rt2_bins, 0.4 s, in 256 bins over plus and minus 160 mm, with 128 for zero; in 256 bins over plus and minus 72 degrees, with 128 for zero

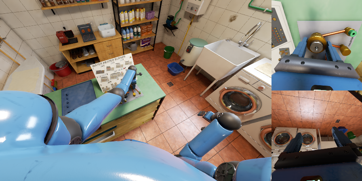R 390 -410 1077, 37 -23 -90, 53 85 1, 94. L 674 180 919, 0 0 -100, -87 -48 0, 59. Base. Camera 100 15 1687, 55 13 -82, 23 -97 0

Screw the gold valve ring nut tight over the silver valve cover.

0 128 128 128 128 128 128 0 128 127 128 128 128 37 123 128 128 128
